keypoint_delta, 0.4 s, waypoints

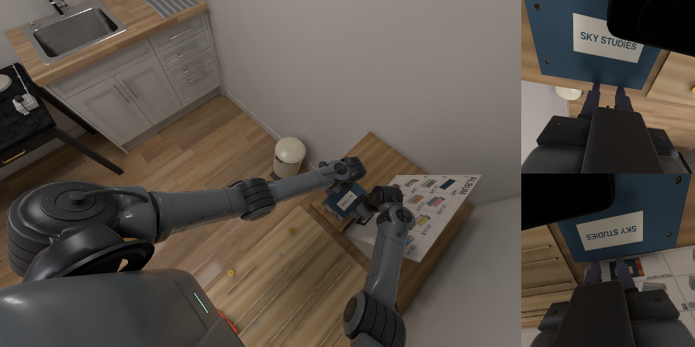R 394 790 179, 0 100 0, 74 0 67, 30. L 306 791 278, -1 100 2, -74 1 -68, 30. Base. Head 47 66. Camera 885, 0 91 41, 100 0 0

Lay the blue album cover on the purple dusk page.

R498502503501499502494500496 L501500498501500498501500498 B500500500 E500500
